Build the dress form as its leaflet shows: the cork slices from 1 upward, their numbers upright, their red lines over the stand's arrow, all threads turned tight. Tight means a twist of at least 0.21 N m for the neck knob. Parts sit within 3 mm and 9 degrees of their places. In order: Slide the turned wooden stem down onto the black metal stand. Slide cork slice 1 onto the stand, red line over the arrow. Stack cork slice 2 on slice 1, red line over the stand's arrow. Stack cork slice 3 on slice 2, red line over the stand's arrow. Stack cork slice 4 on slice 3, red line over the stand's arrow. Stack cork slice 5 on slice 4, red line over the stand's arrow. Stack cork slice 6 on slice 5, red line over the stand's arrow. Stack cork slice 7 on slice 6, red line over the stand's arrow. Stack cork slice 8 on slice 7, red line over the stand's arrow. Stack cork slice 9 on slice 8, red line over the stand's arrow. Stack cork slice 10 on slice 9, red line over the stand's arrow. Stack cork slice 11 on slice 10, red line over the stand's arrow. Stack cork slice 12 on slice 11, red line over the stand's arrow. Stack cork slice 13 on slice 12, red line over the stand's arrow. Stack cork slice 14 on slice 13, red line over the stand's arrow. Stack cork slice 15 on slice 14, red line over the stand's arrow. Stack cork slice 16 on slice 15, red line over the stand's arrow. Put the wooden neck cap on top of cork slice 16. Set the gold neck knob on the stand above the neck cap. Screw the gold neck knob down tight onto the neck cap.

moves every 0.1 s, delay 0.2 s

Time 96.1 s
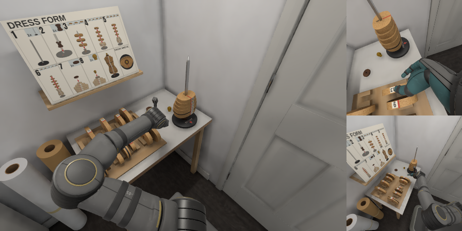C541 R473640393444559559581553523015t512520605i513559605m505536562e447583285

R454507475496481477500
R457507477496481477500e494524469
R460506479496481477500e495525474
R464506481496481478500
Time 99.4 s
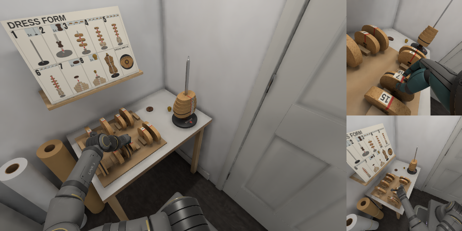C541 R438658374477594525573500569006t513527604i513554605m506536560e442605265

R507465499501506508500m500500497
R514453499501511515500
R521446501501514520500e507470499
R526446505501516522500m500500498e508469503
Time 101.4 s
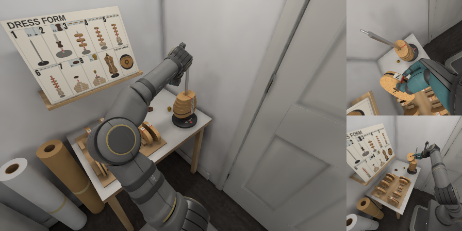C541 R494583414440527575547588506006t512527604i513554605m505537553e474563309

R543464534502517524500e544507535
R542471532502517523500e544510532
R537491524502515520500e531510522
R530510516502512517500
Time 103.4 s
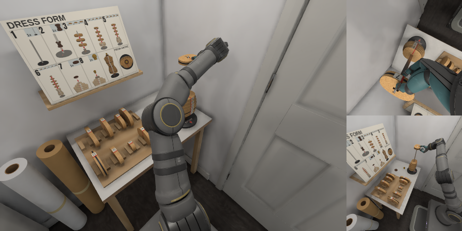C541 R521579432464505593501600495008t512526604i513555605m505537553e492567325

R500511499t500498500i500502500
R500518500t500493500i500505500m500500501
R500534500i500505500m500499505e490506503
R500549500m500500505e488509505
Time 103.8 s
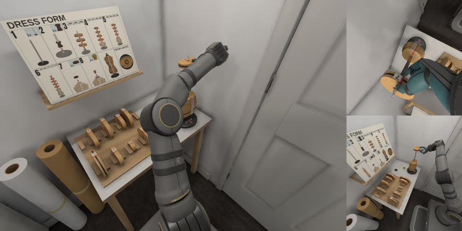C541 R521584432464505593501600495013t512523604i513559605m505537553e491567325

R500561500m500500505e488511506
R499565500m500500505e491512508
R500563500e494513509
R499557500e496514510
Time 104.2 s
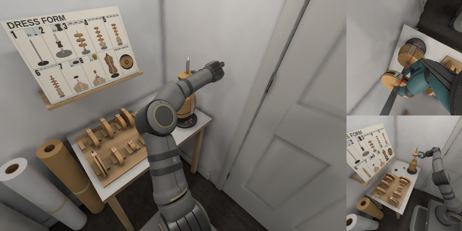C541 R521604432464505593501600495019t512518604i513563605m505537560e487571327

R500542499e498511508
R500527499e499508506
Re500504503
R500504500
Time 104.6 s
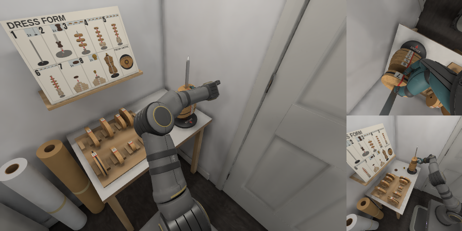C541 R521621432464505593501600495019t512518604i513563605m505537562e486575330

hold
Ri499502500
Ri499503500
hold
R500501500i499504500
R501502499
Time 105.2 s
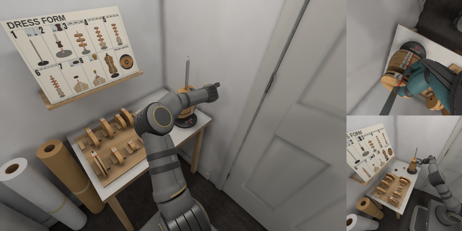C541 R521621432464506593501600494018t512518604i513560605m506537562e486575330

R502503497i499505500
R503504496i500505501
R505507494i500505501
R506509492t500501500i500500501
R506508489500498499500t500504500i500498500
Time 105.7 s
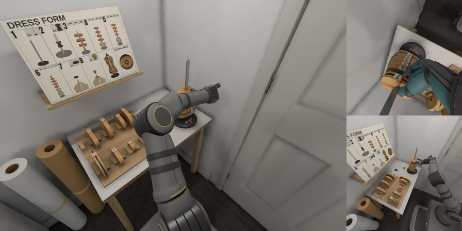C541 R522622431464506593501600495018t512518604i513561605m506537562e486575330

R502503487501496496500t501501500
R491499486502493489500
R479498487502490483500t500499500e479495487
R468499489503487479500e472497484
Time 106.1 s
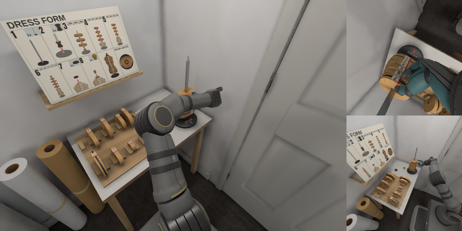C541 R524625426462506592504600495015t513520604i513559605m506536562e485574328

R462500491503486477500
R457502492504485476500
R452503492503485476500
R448505493503485476500e467505475
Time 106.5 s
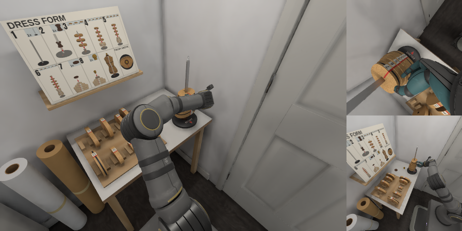C541 R512625422450514585531595502016t513519604i513559605m506536562e475573322

R445506494503485476500e466509475
R442509496504485477500e467513475
R441509497504485477500e469514475
R441510497504485477500e471517475
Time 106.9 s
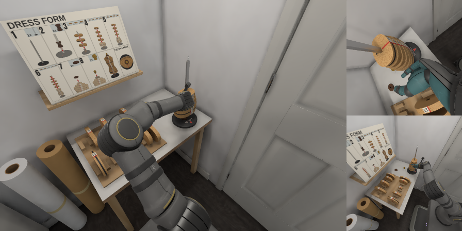C541 R493627419441528576556581514016t513519604i513559605m506536562e463575312

R442509497504485476500
R443510498504485476500
R444509500504486476500
R446510500503486477500
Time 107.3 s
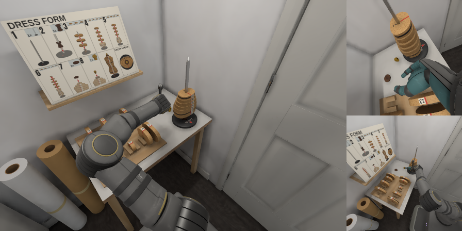C541 R472631417438542566574560531016t513519604i513559605m506536562e453582304

R446509501503485477500e482530487
R447509501503485477500
R447509501504485476500
R447509501504485476500
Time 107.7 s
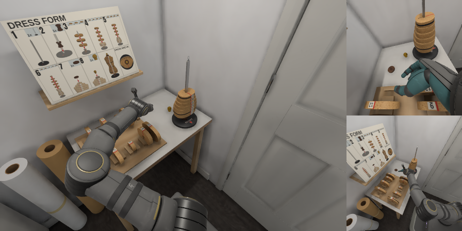C541 R452635417441558557581535547016t513519604i513559605m506536562e446592299

R449509501504486477500
R455513502503488481500
R464516504502490485500
R477517505
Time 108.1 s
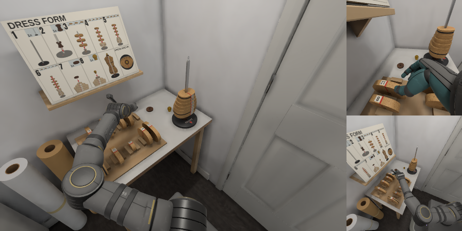C541 R433639417451572550577509563016t513519604i513559605m506536562e443603297

R488516505501497497500
R496510504
hold
R500500501500500500500
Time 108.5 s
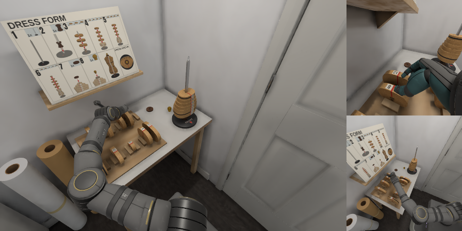C541 R425646418456576548573500568016t513519604i513559605m506536562e444609300

hold
hold
R500503501
R498507503
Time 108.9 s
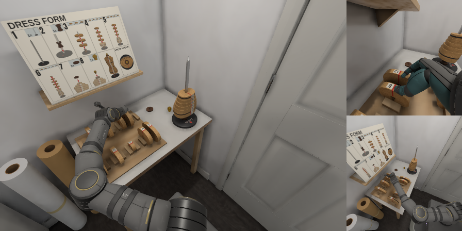C541 R425646418456576548573499568016t513519604i513559605m506536562e444609300

R496514505500500501500
R495518507
R495521508e504516509
R494521508t500503500i500497500e504518512
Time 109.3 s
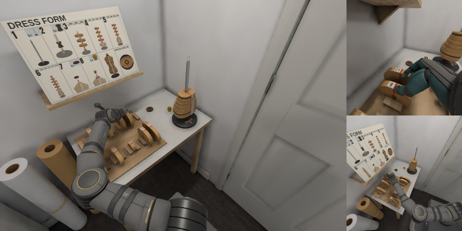C541 R423651420455575548573500568016t513519604i513559605m506536562e444611302

R495518506t500505500i500495500
R496513504t500505500i500495500
Rt500505500i500495500
Rt500504500i500495500
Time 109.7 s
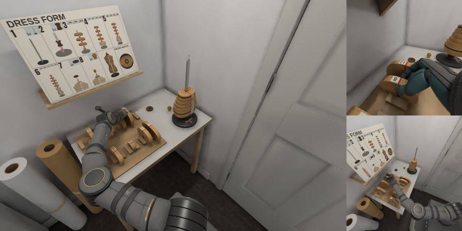C541 R421656422455575548573500568009t513523605i513554606m506536562e446616305

Rt500502499i500496499
Rt500507498i501492497m500500498
Rt501513496i502488495m500500497
R500499501t501514496i502488496
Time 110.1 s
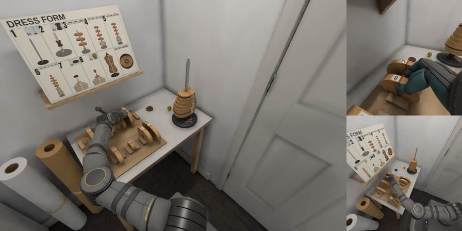C541 R421657422455575548573500568008t513524605i513552605m506537562e446616305

R501490500500501501500t501514496i502488496m500500497
R502478499500502502500
R507461494500506508500m500500497
R512449489500511515500
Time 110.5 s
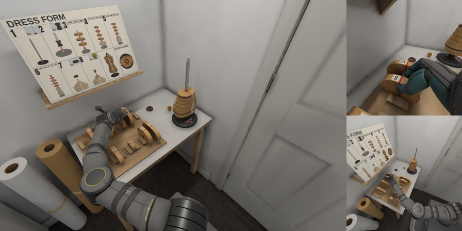C541 R421654422455575548574501568007t513525604i513552605m506537558e445614305

R517441485501515521500e493470479
R521440485501517523500m500500498
R526441488502517524500
R532445492501518524500
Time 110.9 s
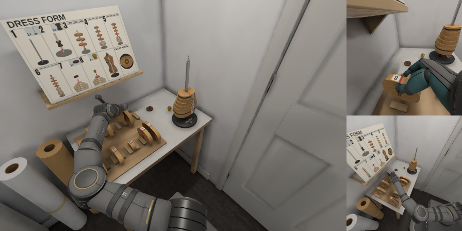C541 R427632417447561558582521553007t513525604i513552605m506537555e443605298

R539447497501518524500m500501498
R544451501501517523500e508472499
R550454505501517523500e510475505
R554456508501517523500
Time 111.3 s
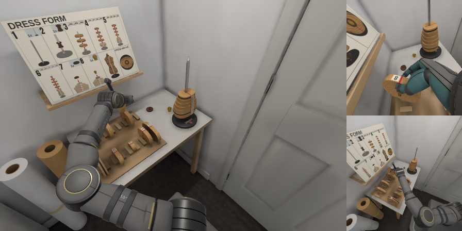C541 R439615416445546570582543537008t513525604i513552605m506538553e445593294

R557457509501518524500
R557458510502517524500
R557458510502517524500
R557457510502517523500e520479519
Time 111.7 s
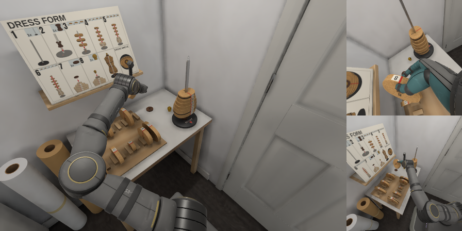C541 R459598420450529582572566521008t512525604i513552605m506538553e450583298

R557457510501518523500
R556457510501517523500
R556457510502517524500
R556457510502517524500
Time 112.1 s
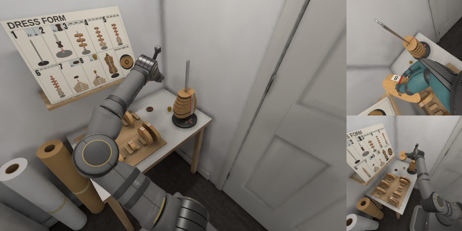C541 R480582424463515592553584508008t512525604i513552605m506538553e458575306

R556459510502517524500
R556463510502517523500e537489526
R556480510502517523500e533494524
R554498510502516522500e527499522
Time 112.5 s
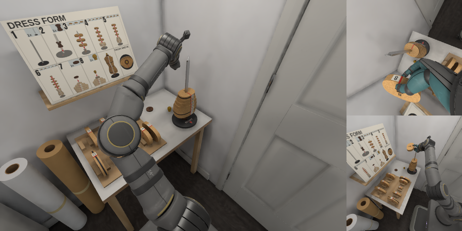C541 R501567428481504598526596501008t512525604i513552605m506538553e471569315

R545511509501513519500e520500516
R533515507501510514500
R518511504
hold
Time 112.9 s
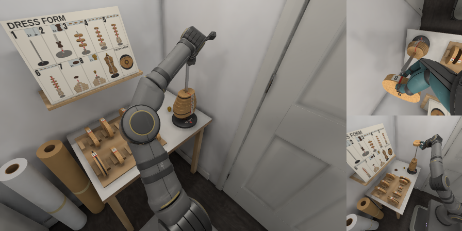C541 R519568431498500600502600500008t512525604i513552605m506538553e479569321

hold
hold
hold
hold
hold
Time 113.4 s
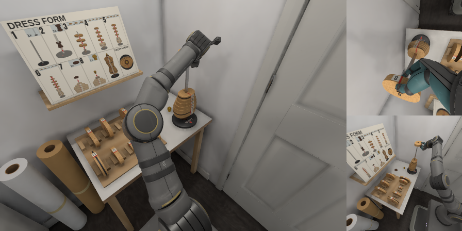C541 R521570432500500600500600500008t512525604i513552605m506538553e480569322

R499500500t503514496
hold
R499500499500500501500
hold
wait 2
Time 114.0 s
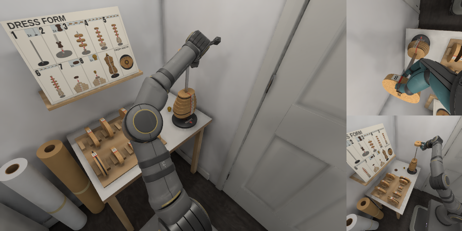C541 R521570432500500600500600500008t513525604i513552605m506538553e480569321

R500504501501501499500
R500509501
R499516501501501499500
R500519500
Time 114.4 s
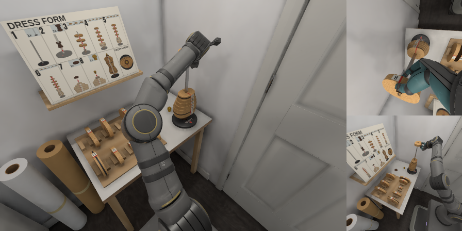C541 R520571432500499600500600501008t514525604i513552605m506538553e479569321

R500520500
R501517500t500510497i501491497
R500513500t500504499i500497499
R500510500500499500500t500499500i500501500
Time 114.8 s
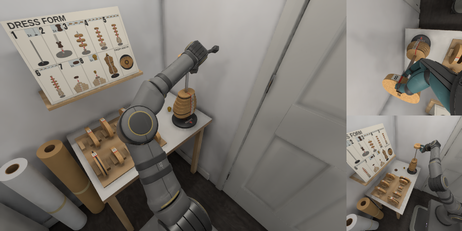C541 R521578432501499600500600501008t513525604i513552605m506538553e476570320

R501508499500494500500i500501500
R503508499500490500500t500498500i500501500
R503510499500490500500t500497500i500502500e508498502
R502516499t500494500i500505500m500500501
